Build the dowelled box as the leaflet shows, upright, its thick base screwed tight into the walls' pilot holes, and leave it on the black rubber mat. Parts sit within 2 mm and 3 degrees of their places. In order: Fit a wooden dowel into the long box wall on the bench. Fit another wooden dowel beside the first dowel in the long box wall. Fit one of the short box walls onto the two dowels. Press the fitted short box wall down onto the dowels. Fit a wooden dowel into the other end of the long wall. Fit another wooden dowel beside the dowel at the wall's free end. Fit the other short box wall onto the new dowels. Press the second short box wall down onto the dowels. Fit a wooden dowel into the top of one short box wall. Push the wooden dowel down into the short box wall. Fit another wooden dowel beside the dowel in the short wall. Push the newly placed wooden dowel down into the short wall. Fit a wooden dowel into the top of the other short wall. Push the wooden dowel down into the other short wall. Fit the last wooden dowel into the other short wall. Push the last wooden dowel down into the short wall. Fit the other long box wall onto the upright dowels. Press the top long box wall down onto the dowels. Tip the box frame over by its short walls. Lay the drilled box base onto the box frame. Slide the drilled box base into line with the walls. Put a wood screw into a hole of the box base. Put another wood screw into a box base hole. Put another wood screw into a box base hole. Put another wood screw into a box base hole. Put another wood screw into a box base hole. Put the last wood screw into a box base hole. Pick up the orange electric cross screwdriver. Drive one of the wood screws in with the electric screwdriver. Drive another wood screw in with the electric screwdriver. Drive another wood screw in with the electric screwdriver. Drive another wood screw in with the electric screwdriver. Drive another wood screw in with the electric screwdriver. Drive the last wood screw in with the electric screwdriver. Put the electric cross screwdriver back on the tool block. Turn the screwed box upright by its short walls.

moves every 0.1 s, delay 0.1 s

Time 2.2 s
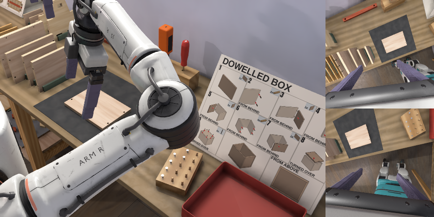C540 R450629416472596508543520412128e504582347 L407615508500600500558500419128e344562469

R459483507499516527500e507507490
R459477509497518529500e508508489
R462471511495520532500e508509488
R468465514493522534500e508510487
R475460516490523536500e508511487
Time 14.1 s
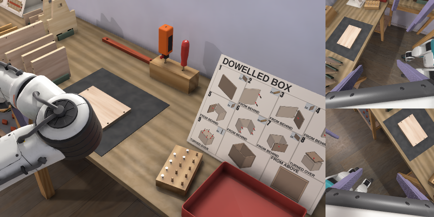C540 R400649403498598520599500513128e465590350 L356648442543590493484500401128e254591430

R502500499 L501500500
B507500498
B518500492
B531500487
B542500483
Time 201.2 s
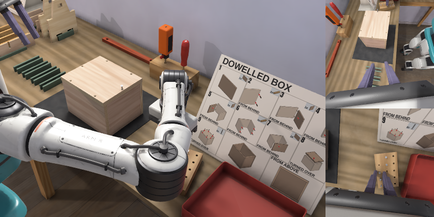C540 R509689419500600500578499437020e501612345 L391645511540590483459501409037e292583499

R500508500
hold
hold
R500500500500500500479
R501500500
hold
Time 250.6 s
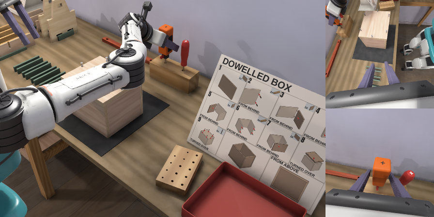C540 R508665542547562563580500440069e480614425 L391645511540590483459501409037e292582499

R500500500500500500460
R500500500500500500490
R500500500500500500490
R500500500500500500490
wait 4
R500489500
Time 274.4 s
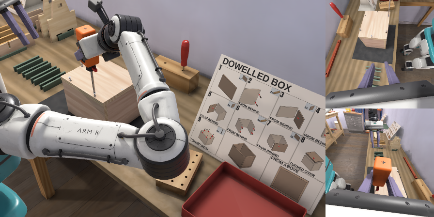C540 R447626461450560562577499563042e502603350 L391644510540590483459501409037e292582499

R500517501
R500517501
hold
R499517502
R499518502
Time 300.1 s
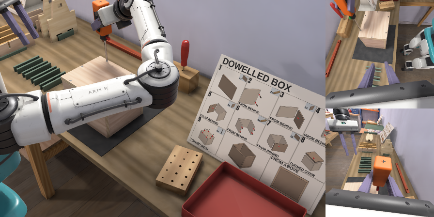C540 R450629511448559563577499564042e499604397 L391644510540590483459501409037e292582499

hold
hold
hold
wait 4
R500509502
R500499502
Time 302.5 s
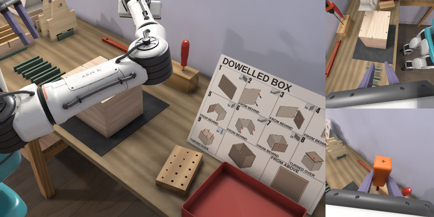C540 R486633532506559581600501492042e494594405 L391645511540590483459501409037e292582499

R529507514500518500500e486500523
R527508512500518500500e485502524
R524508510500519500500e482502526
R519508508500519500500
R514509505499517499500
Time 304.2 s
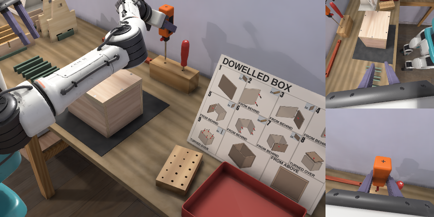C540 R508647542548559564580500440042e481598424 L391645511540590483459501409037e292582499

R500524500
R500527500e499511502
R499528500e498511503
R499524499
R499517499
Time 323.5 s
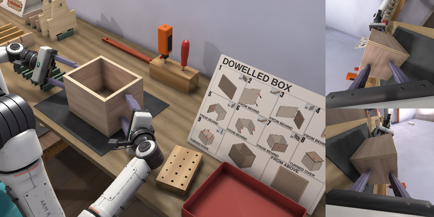C540 R472678464468518593523406526070e448677343 L431679500592521467466586461070e301654490

R507500493 L492500507
L497500503
R501500500
hold
hold
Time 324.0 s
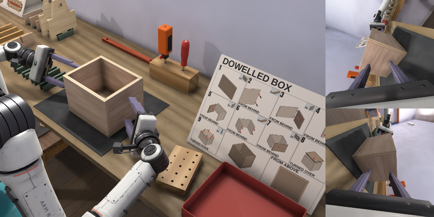C540 R475678462468518593522406526070e449677342 L427679503592521467466586461070e300654490

hold
R505493495 L495493505
R511484491 L489484509
R512474489 L487473511e489483508
R511466490 L488466510e489480509
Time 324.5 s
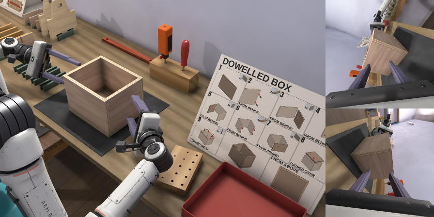C540 R478675460468518593522406526070e451676341 L425675505592521467466586461070e298652490

R511463491 L490463509e490481508
R509464492 L491464508e492483507
R507471493 L492471507
R506480495 L494480505
R503489498 L497490502
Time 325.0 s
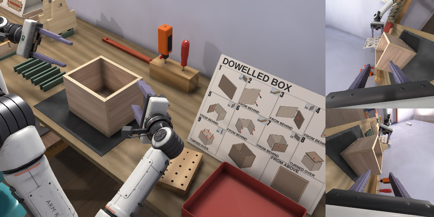C540 R484656455468519593522406527070e459671339 L419656510592522467466586461070e292643494

L500497500
hold
hold
hold
hold
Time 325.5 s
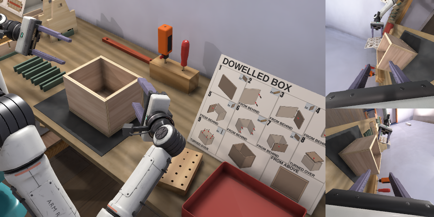C540 R484654454468518593522406526070e461670339 L419655510592521467466586461070e292642495

hold
hold
hold
hold
hold
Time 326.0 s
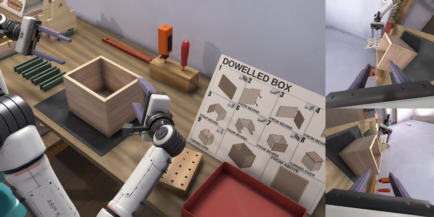C540 R484654454468518593522406526070e461670339 L419655510592521467466586461070e292642495

done
